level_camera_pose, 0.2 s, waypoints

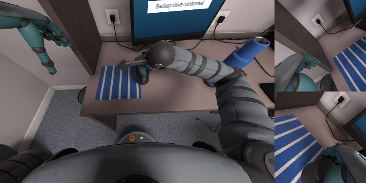R 18 355 296, 1 100 0, -31 0 95, 66, tips 15 7 125, 21 86 126, 4 89 126, -13 84 122, -27 84 109. L -229 183 227, 0 100 0, 4 0 -100, 96, tips 15 12 123, 21 -106 124, 4 -106 125, -13 -107 122, -28 -104 102. Camera 444, 0 87 49, 100 0 0
R505589324501600500469500595066t500500500i500500500m500500500r500500500l500500500 L443546307500600500504500400096t500500500i500500500m500500500r500500500l500500500

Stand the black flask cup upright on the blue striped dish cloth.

R492589327500600500462500592051t499518499i499491500m500493499r500497500
